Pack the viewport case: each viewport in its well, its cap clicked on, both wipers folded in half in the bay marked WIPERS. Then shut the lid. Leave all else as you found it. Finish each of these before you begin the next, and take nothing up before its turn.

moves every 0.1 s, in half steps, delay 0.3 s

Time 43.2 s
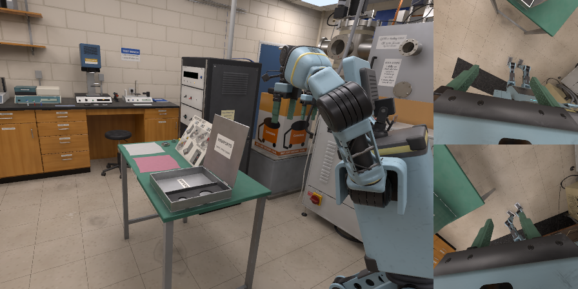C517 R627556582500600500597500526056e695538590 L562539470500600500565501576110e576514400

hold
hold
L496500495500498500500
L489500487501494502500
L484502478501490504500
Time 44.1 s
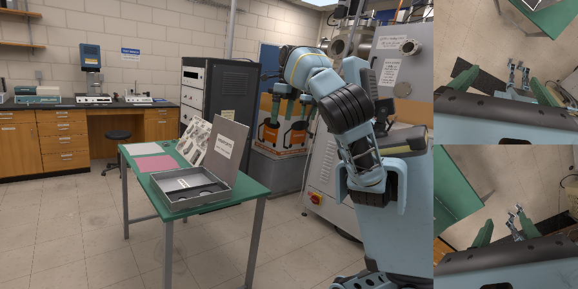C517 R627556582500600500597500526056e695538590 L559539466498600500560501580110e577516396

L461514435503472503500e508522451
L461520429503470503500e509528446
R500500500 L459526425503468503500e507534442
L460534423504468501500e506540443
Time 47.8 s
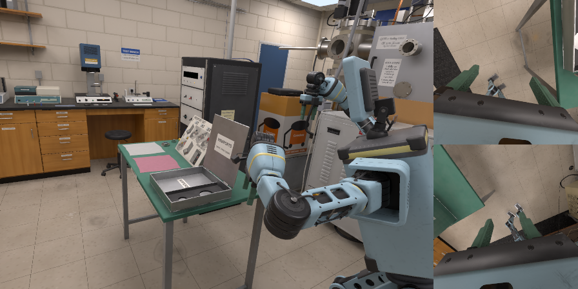C517 R627556582500600500597500526056e695538590 L536612459487599499496500600110e549582387

L509512416500494500500
L508512406500494500500
L509512404500494500500
L511512403500494500500
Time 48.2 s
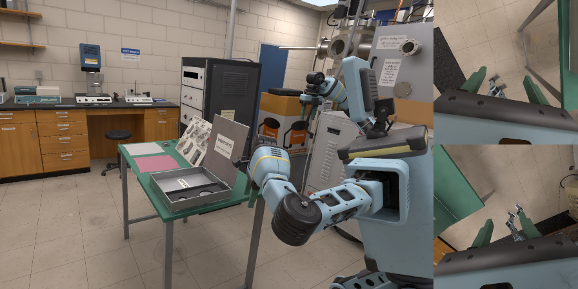C517 R627556582500600500597500526056e695538590 L537613447487599499493500600067e558579373

L511512405500494500500e593468427
L509512404500494500500e593476440
L509512404500494500500
L509512404498494501500
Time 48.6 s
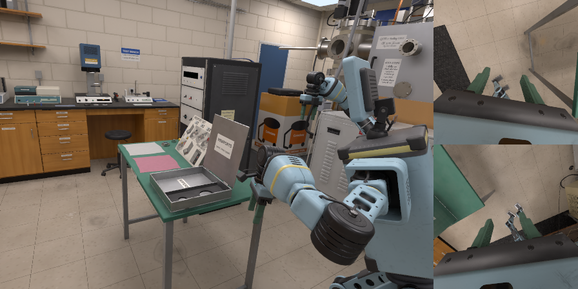C517 R627556582500600500597500526056e695538590 L540616426487599498488500599066e578571355

L509514404498494501500
L509512404500494500500
L510512406500494500500e584494479
L510512406498494501500e579500483
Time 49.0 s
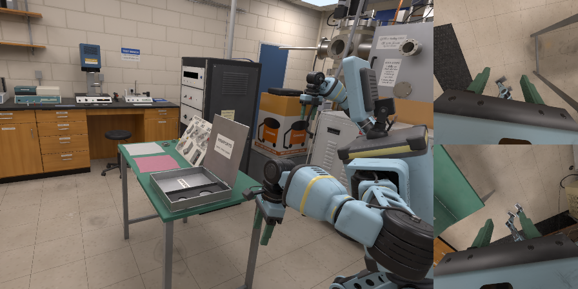C517 R627556582500600500597500526056e695538590 L542619405486599498484500599066e599566345

L509512404498494501500e571500490
L510512406500494500500e564500495
L508512413500494500500e554502496
L507508430498494501500e539502497
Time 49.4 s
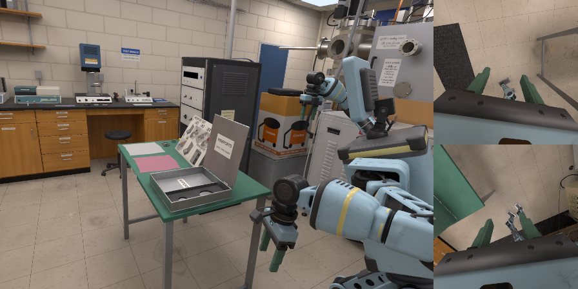C517 R627556582500600500597500526056e695538590 L544621384486599497479500598066e617565342

L505506447498496501500
L503504472
hold
hold
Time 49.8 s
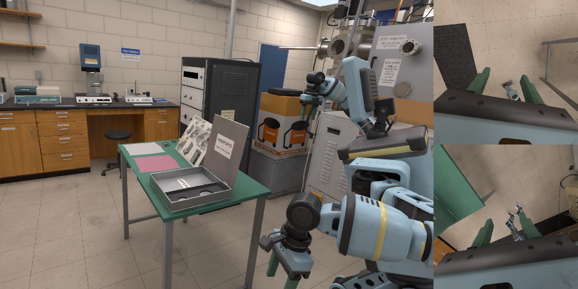C517 R627556582500600500597500526056e695537590 L546624366486599497475500597066e626566341

hold
hold
hold
B500502496
B500504489
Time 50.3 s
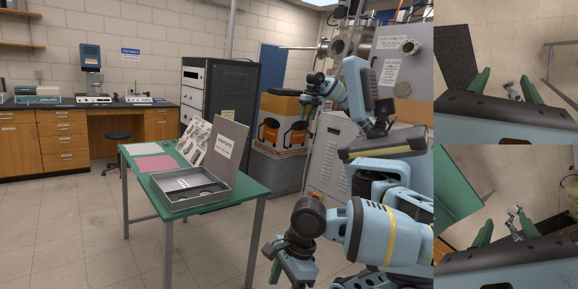C517 R627556582500600500597500526056e695538590 L547624364486599496475500597066e627566341

B500507480
B501510472
B501513464
B501516457
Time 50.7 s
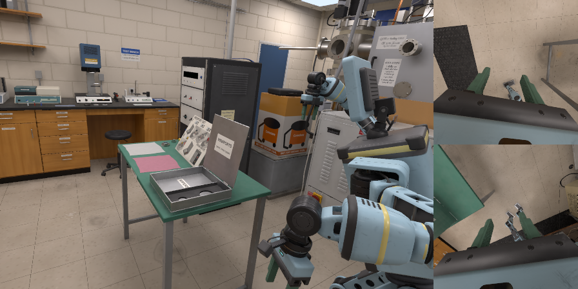C517 R630556582500600500597500523056e698538589 L543624367485599497478500598066e622566341

B501518451
B501520445
B502523439
B502525433
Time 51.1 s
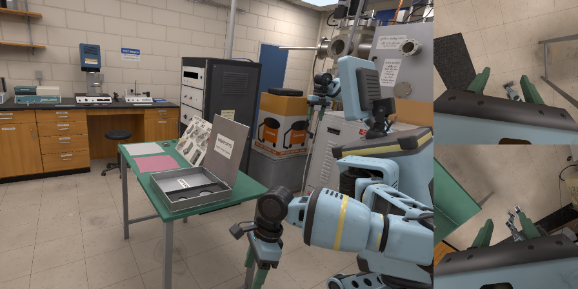C517 R641556583500600500600500510056e710538580 L527624380485599499491500600066e602566345

B503526429
B503527427
B503528424
B503528421
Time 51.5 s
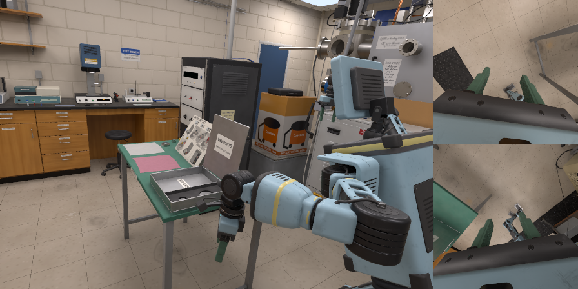C517 R658556580500600500599500490056e725538564 L505624405485599502511500599066e572566356

B503529419
B503530419
B503530419
B503529421
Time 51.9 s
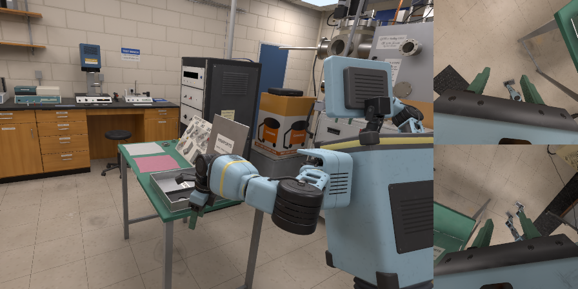C517 R678556573500600500594500466056e739538541 L487624440486599505535500594066e540566376

B503528422
B502527426
B502526429
B502524433
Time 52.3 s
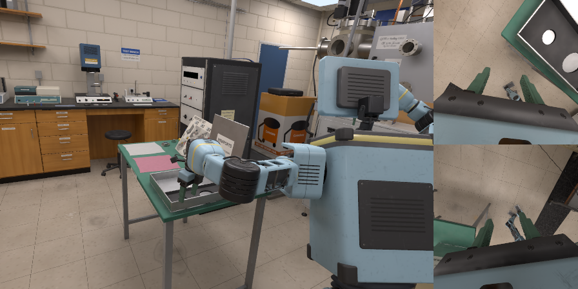C517 R695556561500600500583500444056e747538515 L478624479488599508557500582066e513566404

B502522438
B502521444
B501519451
B501516457
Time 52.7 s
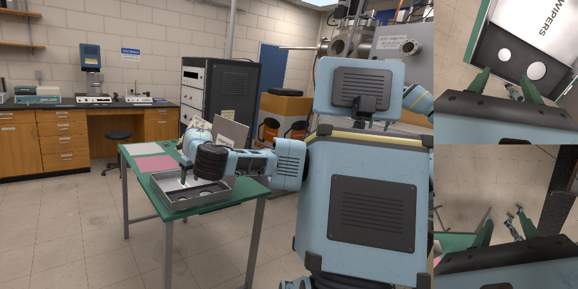C517 R708556548500600500569500428056e748538492 L478624513490599511573500569066e496566432

B501513464
B501510471
B500507479
B500504487
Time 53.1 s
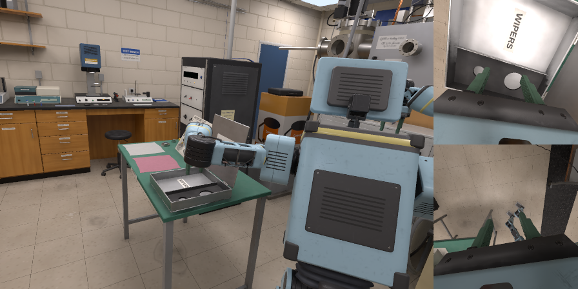C517 R714556538500600500559500419056e746538477 L481624535491599512581500558066e489566452

hold
B498501498
B494502495
B490503490
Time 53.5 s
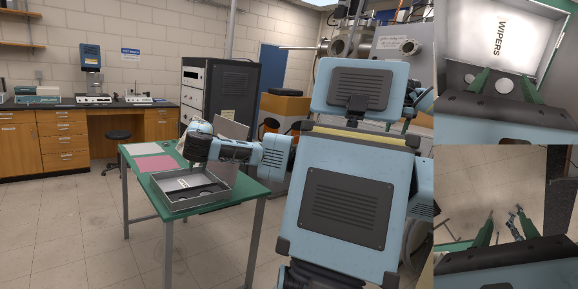C517 R716556534500600500555500416056e746538472 L483624542492599512584500554066e487566459

B486504487
B481505483
B477506479
B474507475
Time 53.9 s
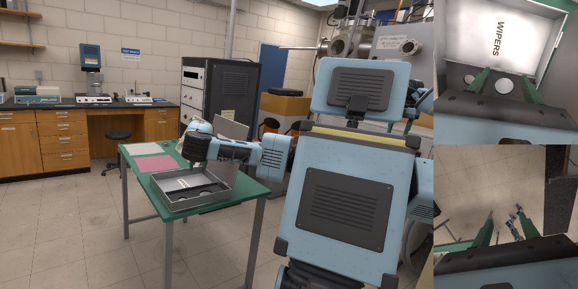C517 R716556529500600500553500415056e743538466 L483624542492599513585500552066e485566459

B470508472
B467509469
B463510465
B460511462
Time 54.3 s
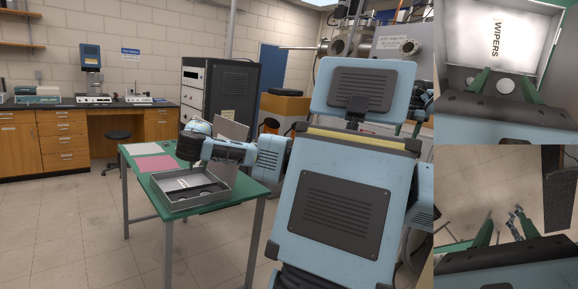C517 R714556512500600500546500411056e737538447 L483624543493599513589500546066e479566460

B456512459
B452513456
B450514453
B448515450
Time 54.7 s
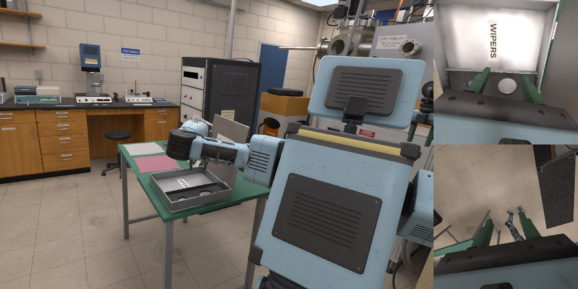C517 R709556486500600500536500407056e724538419 L484624543495599514594500535066e469566461

B445516448
B442517446
B439518443
B438519441
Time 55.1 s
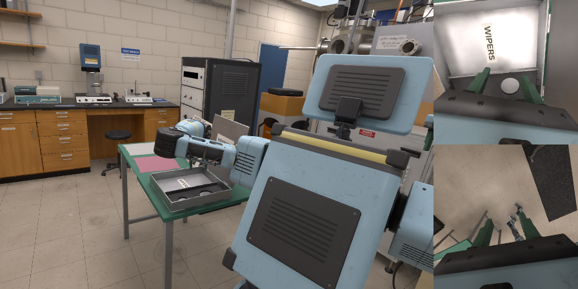C517 R698556453500600500521500402056e703538384 L484624544497599514598500520066e457566465

B437519440
B435519439
B433520436
B432521436
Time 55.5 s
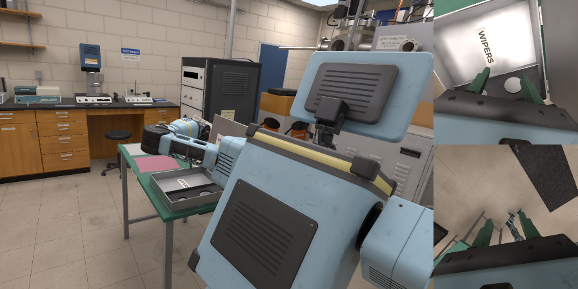C517 R678556416500600500503500400056e671538348 L484624545499599515600500502066e444566472

B431521435
B430521433
B430521433
B430522433
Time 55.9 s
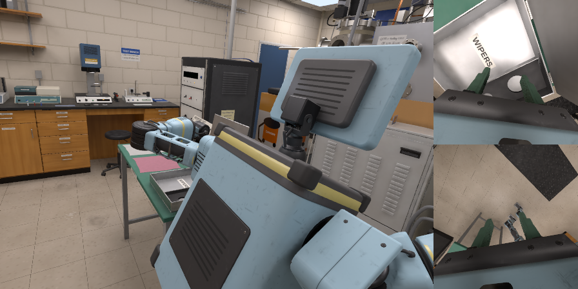C517 R649556381500600500483500401056e628538316 L485624546502599515598500482066e431566483

B430522434
B429522434
B430521434
B431521435
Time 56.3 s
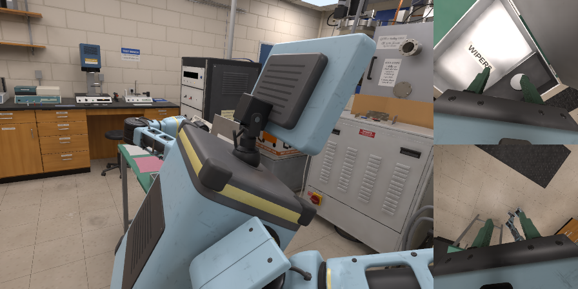C517 R613556351500600500463500407056e579538292 L486624546505599514593500462066e420566496

B431521435
B433520436
B434520437
B436519439
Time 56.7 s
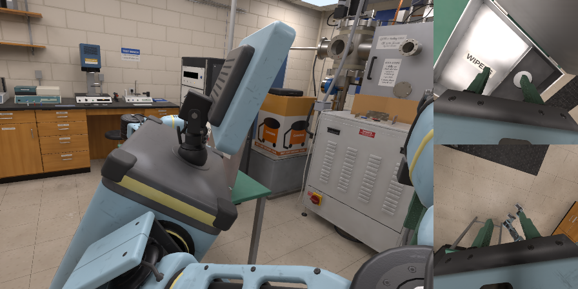C517 R571556330500600500445500417056e526538279 L486624547508599513583500444066e412566511

B437518441
B439518443
B442517445
B445516447
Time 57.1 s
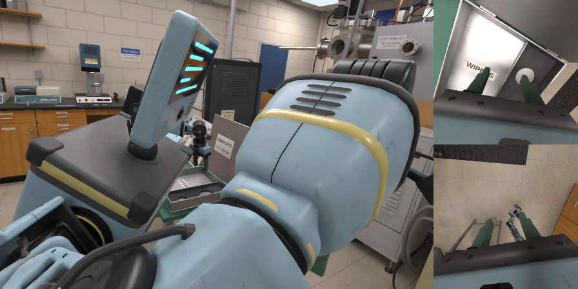C517 R530556319500600500430500429056e475538277 L488624547510599511571500429066e408566526

B447516450
B449515452
B452513455
B455512458
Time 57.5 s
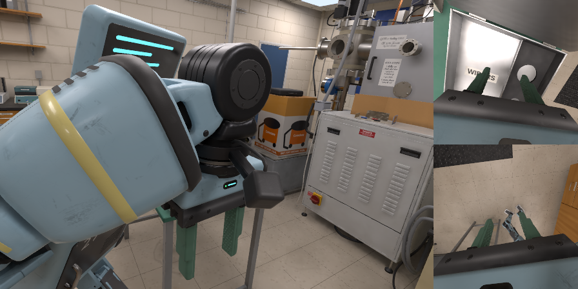C517 R492556315500600500419500441056e432538283 L489624548512599509558500419066e406566540

B459511461
B462511464
B466510468
B469508471
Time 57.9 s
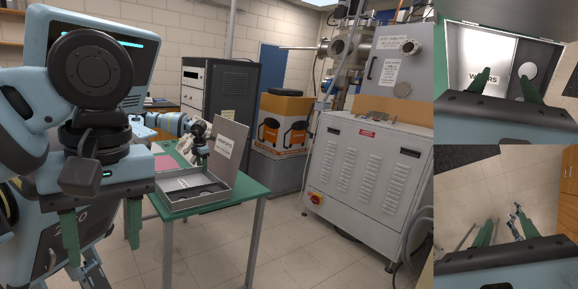C517 R462556317500600500412500452056e398538292 L489624548513599507547500412066e407566551

B473507475
B477506478
B481505482
B485504486
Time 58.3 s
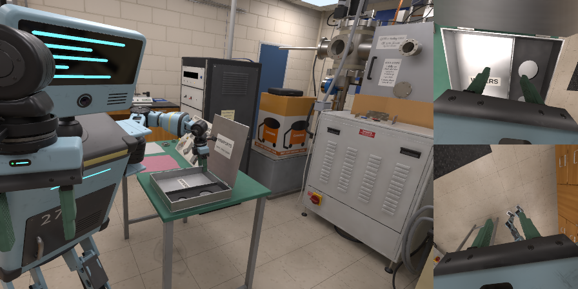C517 R442556320500600500408500460056e376538302 L490624548514599506539500408066e408566559

B489503490
B493501493
B497500497
B498502501
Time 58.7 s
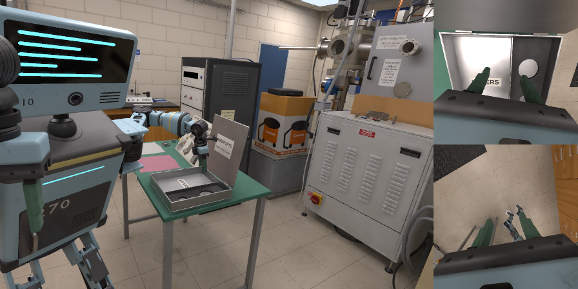C517 R432556323500600500406500465056e365538307 L490624548514599505535500406066e409566562

B497505503
B494508505
B490512508
B488515510
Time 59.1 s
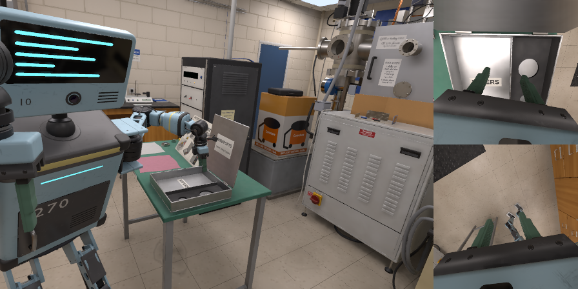C517 R431556324500600500406500465056e364538309 L490624549514599505534500406066e408566564

B485518512
B483521514
B481524516
B479527518
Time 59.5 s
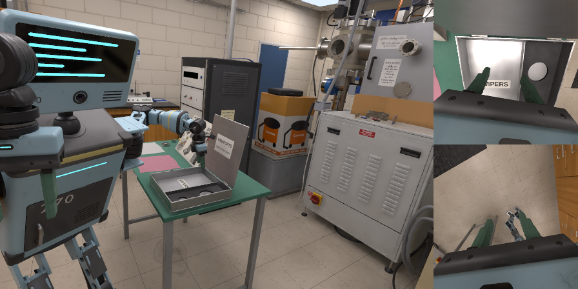C517 R434556334500600500407500462056e368538317 L486624561514599506537500407066e404566573

B477529520
B475531522
B473533523
B472534523
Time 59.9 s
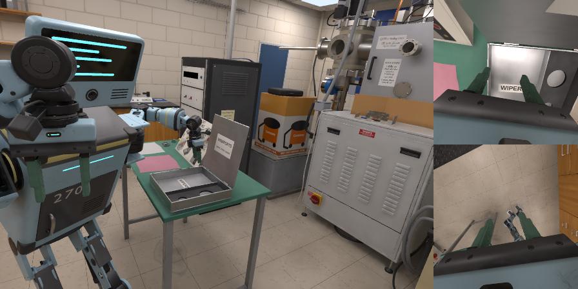C517 R439556353500600500410500457056e374538332 L479624582513599506542500409066e396566590

B471535524
B471536525
B470538525
B470538525
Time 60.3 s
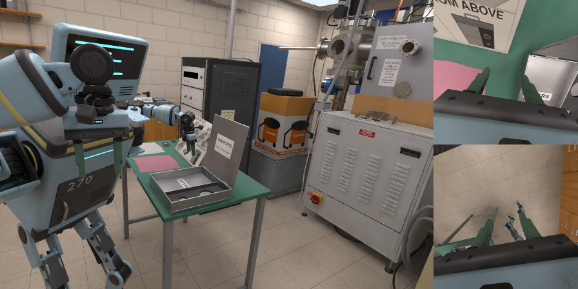C517 R444556377500600500413500451056e380538352 L466624609513599507549500413066e383566611

B470537525
B470537525
B471536525
B471535525
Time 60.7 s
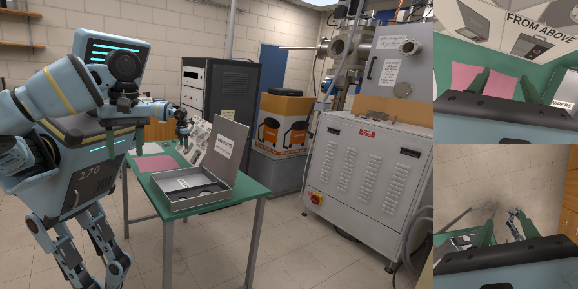C517 R447556405500600500417500444056e385538374 L451624638512599508555500417066e368566633

B472534523
B474533522
B476531521
B478528519
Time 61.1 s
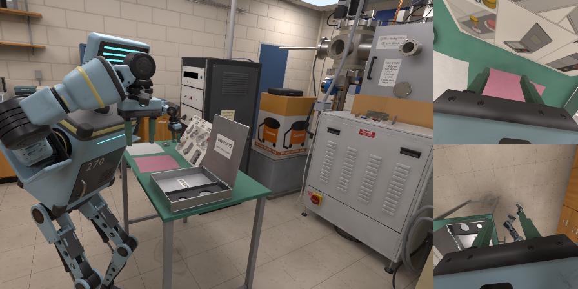C517 R447556431500600500422500438056e388538396 L434624663512599509562500421066e352566652

B479526517
B481523516
B484520514
B486518512
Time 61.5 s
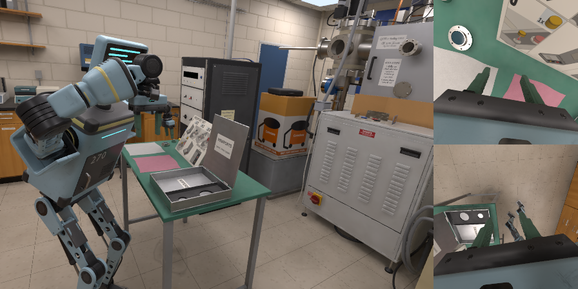C517 R447556452500600500426500433056e390538414 L420624683511599510566500425066e338566667

B489515510
B492511507
B494507505
B496504503
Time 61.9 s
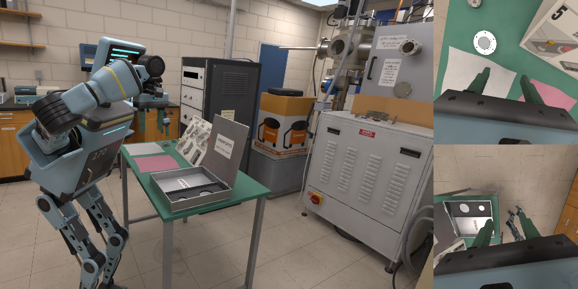C517 R446556466500600500428500430056e390538425 L410624695511599510569500428066e329566676

hold
hold
hold
L503502516500498500500
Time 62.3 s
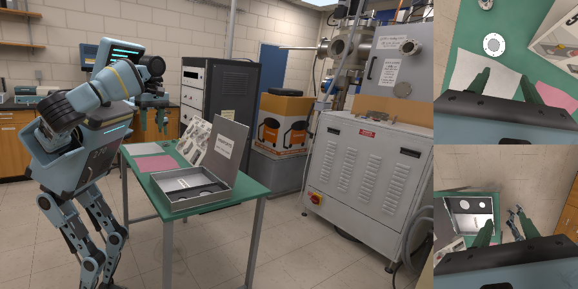C517 R445556469500600500429500430056e390538428 L407624698511599510570500428066e326566678

L504504535502496499500
L496508550
L487508555501496497500
L480506547501496497500e492508496
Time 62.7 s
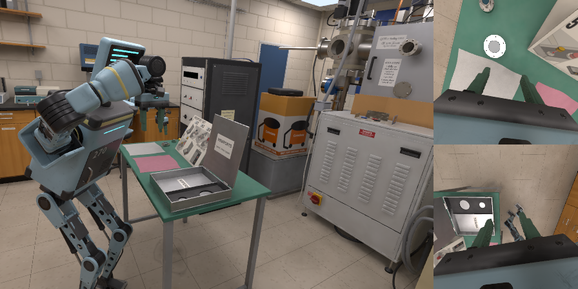C517 R445556469500600500429500430056e390538428 L407624702511599511571500429066e327566679

L480504534e488512496
L488502519502498499500
hold
hold
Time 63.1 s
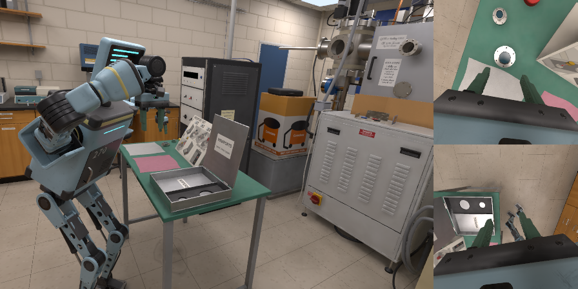C517 R445556469500600500429500430056e390538428 L404626712512599512572500431066e326567679

L500500500
hold
hold
L508520504
L515542506500502500500
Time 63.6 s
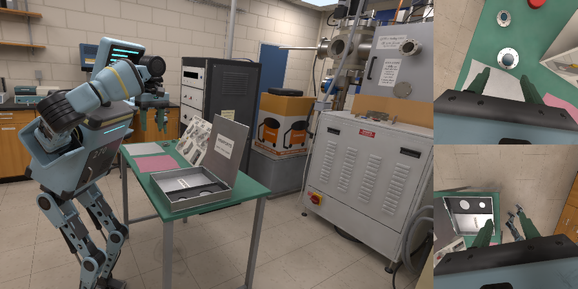C517 R445556469500600500429500430056e390537428 L403626713512599513573500432066e326567679

L520558510
L521568512e527522516
L517566511e522524514
L511558509e521520512
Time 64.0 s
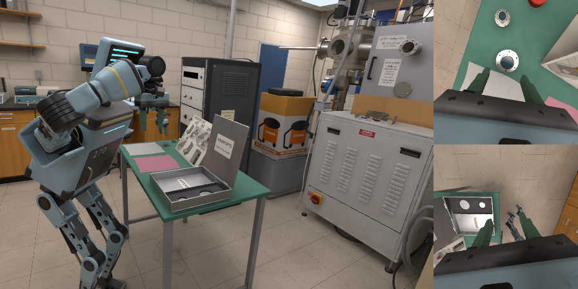C517 R445556469500600500429500430056e390537428 L406634714512599512572500431066e329569681

L506546504e513512508
L503532503e510510505
L503516501
hold
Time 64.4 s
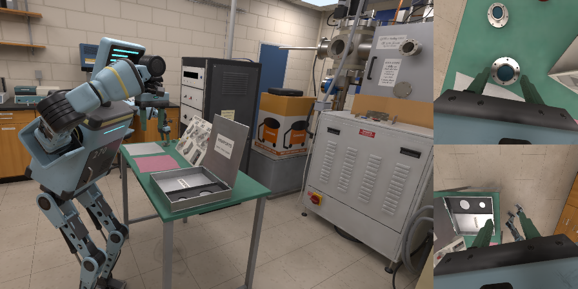C517 R445556469500600500429500430056e390537428 L409647716512599512572500431066e333573683

hold
L498500501
hold
hold
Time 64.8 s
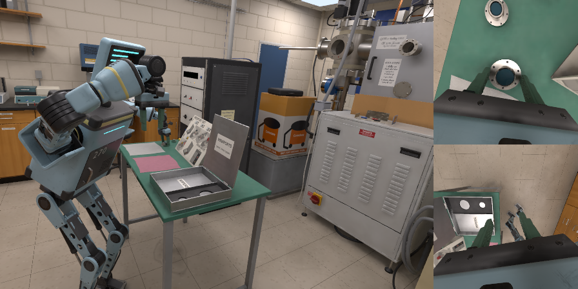C517 R445556469500600500429500430056e390538428 L409649716512599512572500431066e334574683

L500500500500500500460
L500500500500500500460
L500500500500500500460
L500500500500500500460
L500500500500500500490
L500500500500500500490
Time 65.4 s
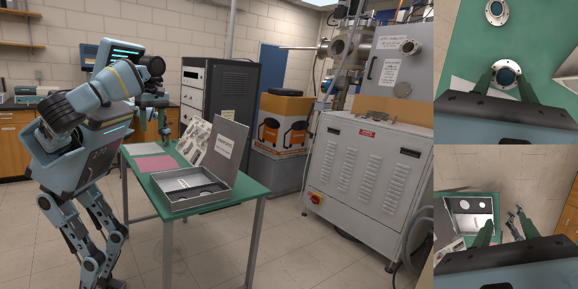C517 R445556469500600500429500430056e390538428 L409649717512599512572500431044e334574683

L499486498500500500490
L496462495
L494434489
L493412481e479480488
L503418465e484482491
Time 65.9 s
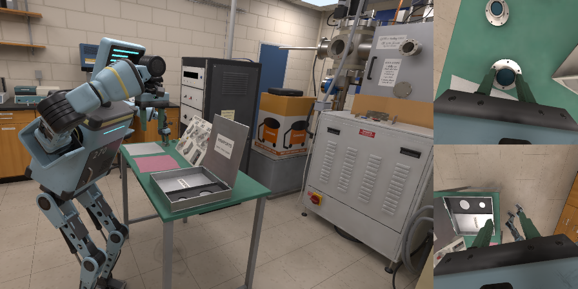C517 R445556469500600500429500430056e390538428 L409647716512599512572500431043e333572683

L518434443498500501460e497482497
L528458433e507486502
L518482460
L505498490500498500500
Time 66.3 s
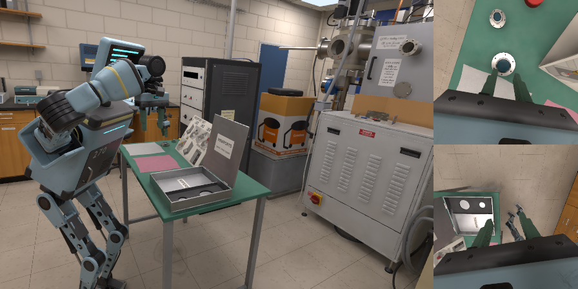C517 R445556469500600500429500430056e390537428 L409630710512598513572500431026e330568681

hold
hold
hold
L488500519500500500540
